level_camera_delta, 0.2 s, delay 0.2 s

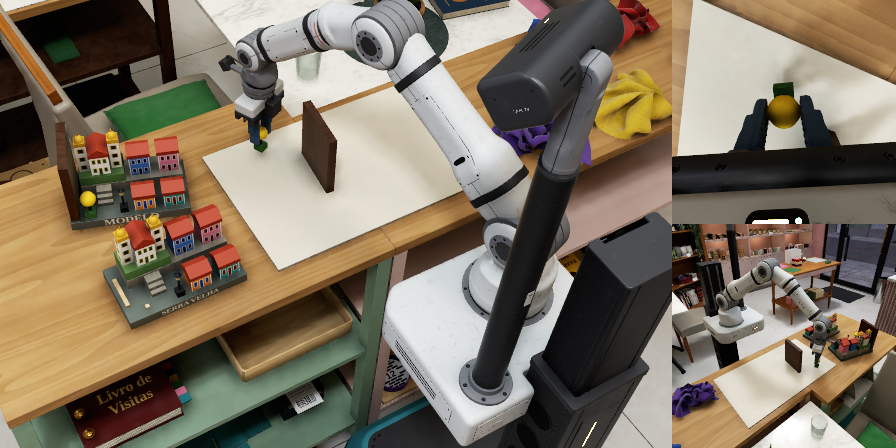R -95 1364 1398, 0 100 0, 54 0 84, 30. Base. Camera 1437, 4 76 64, 100 -5 0

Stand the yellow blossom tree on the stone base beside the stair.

R492427445500507500470
